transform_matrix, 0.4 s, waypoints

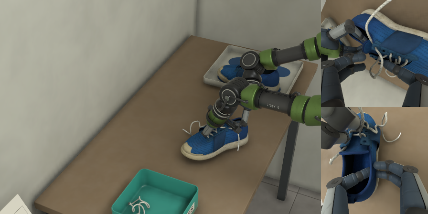R 488 16 55, 37 55 -75, 82 -57 -1, 1, tips 0 -11 128, 12 7 130, -12 8 131. L 500 73 105, 22 -64 -74, 40 75 -53, 35, tips 0 26 129, 12 -25 131, -12 -25 130. Base. Camera 23 1438 1213, 37 -72 -59, -89 -45 -1
right matrix: 0.427 0.825 0.370 0.488 0.615 -0.565 0.550 0.016 0.663 -0.007 -0.749 0.055; gripper: 0.001; thumb: 0.000 -0.011 0.128; index: 0.012 0.007 0.130; middle: -0.012 0.008 0.131
left matrix: -0.887 0.403 0.224 0.500 0.178 0.747 -0.640 0.073 -0.425 -0.528 -0.735 0.105; gripper: 0.035; thumb: 0.000 0.026 0.129; index: 0.012 -0.025 0.131; middle: -0.012 -0.025 0.130
base: 0.000 0.000 0.000

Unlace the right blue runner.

right matrix: 0.418 0.831 0.367 0.482 0.616 -0.556 0.558 0.014 0.668 -0.007 -0.744 0.048; gripper: 0.000; thumb: 0.000 0.003 0.119; index: 0.012 -0.005 0.124; middle: -0.012 -0.006 0.122
left matrix: -0.900 0.407 0.153 0.491 0.239 0.756 -0.610 0.082 -0.364 -0.513 -0.778 0.131; index: 0.012 -0.025 0.130
base: 0.000 0.000 -0.001
